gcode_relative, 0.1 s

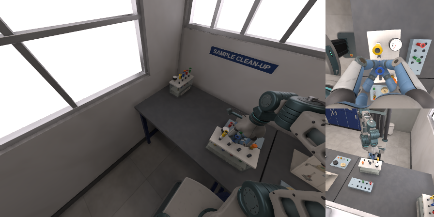R 430 103 220, 0 0 -100, 70 -71 0, 8, tips 0 -13 156, 13 0 157, 0 14 157, -14 0 156. Base. Camera -3 215 734, 49 44 -76, 67 -74 0

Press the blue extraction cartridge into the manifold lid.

G91 G1 X-0.6 Y0.7 Z-2.1 A0.0 B0.0 C0.0 S0.0
